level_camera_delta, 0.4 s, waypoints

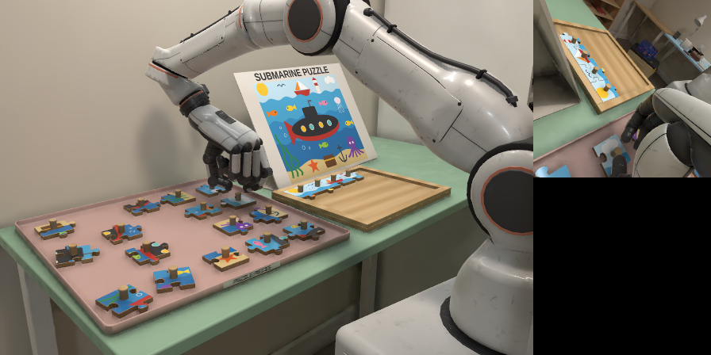R -65 343 992, 0 100 -1, 94 0 -34, 10, tips 24 44 155, 25 89 157, 9 61 105, -14 57 94, -31 55 84. Base. Camera 374, 0 30 95, 100 1 0

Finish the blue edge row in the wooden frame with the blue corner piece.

R502524499t500500500i500499500m500500500r500500499l501500500 B500500500
